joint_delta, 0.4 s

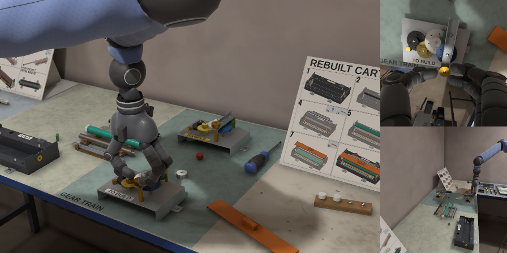R joints 114 53 -127 134 -68 -2 -129, 544 -295 92, 1 0 -100, 43 -90 0, 23, tips 0 -23 159, 15 22 160, -15 22 160. Torso joints 702. Base. Camera 30 -1209 727, 53 73 -44, 80 -60 -4

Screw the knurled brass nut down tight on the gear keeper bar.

R499499501501500498495494t500504500i500496500m500496500 B500500500
